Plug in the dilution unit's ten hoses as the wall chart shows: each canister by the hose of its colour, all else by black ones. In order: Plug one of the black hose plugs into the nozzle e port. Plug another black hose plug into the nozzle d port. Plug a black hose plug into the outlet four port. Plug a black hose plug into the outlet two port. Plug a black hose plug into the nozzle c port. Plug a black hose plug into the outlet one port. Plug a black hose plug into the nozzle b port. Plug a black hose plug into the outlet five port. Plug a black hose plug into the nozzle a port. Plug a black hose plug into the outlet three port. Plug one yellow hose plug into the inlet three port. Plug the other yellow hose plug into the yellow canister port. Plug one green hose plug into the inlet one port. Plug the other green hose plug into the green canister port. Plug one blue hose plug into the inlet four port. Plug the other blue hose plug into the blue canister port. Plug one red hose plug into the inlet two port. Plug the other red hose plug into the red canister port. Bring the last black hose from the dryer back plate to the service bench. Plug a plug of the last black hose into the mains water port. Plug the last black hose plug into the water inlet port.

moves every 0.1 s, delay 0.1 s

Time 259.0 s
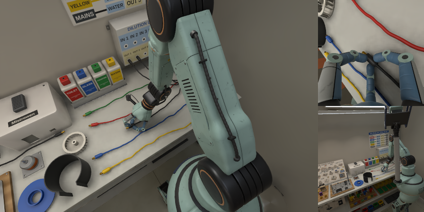C558 R466670330445579472570562536016t500482632i514506633m486506632e509536329 E468558

Rt500505498i494499497m505499497
Rt500503499i495500498m505499498
hold
Ri494499497m506498497
hold
R499499500
R499496500t500503500i493498496m507498496
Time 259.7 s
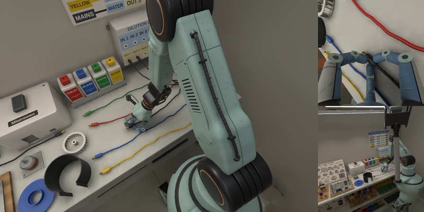C558 R466670330445579472570562536014t500485631i514505632m486506632e509536329 E468558

R500493500t500503499i492498495m508497495
R500491499t500503499i491497494m509497494
R500489499t500503499i490497494m510496494
R500486500i489496493m511496493
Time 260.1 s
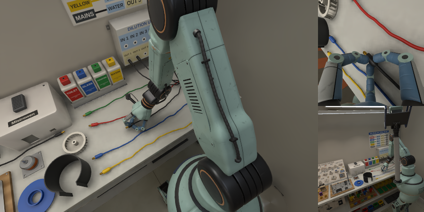C558 R466667329445579472570562536013t500487630i514506632m486506632e510534327 E468558

R500483501
R500482500
R500488500i489497493
R500496500m511496492
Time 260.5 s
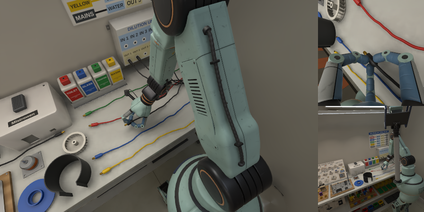C558 R466660329445579472570562536013t500487630i514506632m486506632e512528322 E468558

hold
hold
hold
Rm512497492
hold
